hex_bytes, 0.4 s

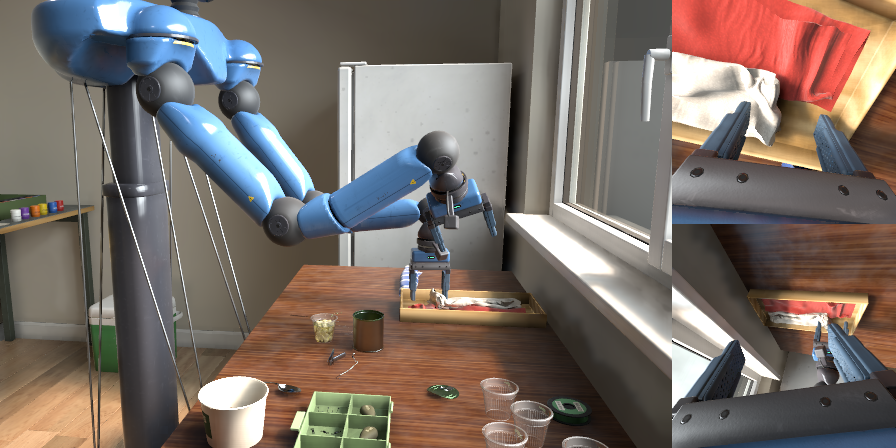R 263 214 1097, 37 77 51, -93 34 16, 94. L 243 431 1398, 0 100 0, -100 0 3, 72. Base. Camera 1215, 0 17 99, 100 0 0

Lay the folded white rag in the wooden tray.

80080080080080080000080B7657D67FA7FE79A666800800800
